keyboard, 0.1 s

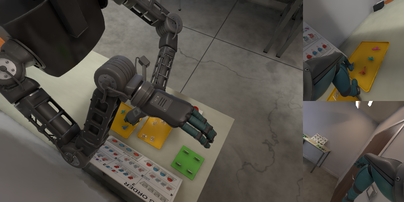R 62 474 162, 42 87 -26, 74 -50 -46, 96, tips 15 -12 123, 21 106 124, 4 106 125, -13 107 122. L -149 954 381, -2 100 6, 91 0 41, 17, tips 17 -25 106, 17 -69 108, 7 -44 74, -10 -40 66. Base. Camera 995, -6 89 45, 100 7 0

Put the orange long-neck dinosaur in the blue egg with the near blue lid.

L> a2 e1 x1
